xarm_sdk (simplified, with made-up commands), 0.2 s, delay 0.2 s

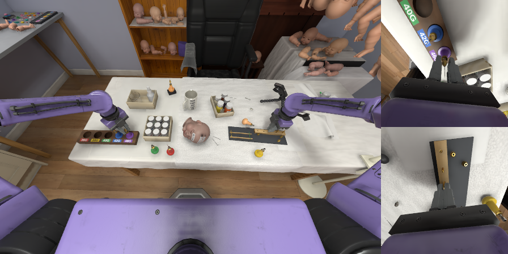R 482 -448 47, 0 -1 -100, -100 1 0, 4. L 453 338 90, 0 -1 -100, 82 -57 1, 18. Base. Head 0 58. Camera 119 0 652, 53 0 -85, 0 -100 0
right.set_servo_cartesian([482.0, -448.0, 47.2, 179.7, -0.4, -90.3])
right.set_gripper_position(36)
left.set_servo_cartesian([453.3, 337.9, 89.7, 179.7, 0.2, 54.9])
left.set_gripper_position(165)
base.move(0.0, 0.0, 0.0)
head.move(0.0, 58.1)

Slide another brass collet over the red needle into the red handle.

right.set_servo_cartesian([482.2, -448.0, 54.0, 179.8, -0.4, -90.4])
right.set_gripper_position(5)
left.set_servo_cartesian([452.9, 337.6, 90.5, 180.0, 0.0, 113.2])
base.move(0.1, 0.0, 0.0)
head.move(-0.1, 57.9)
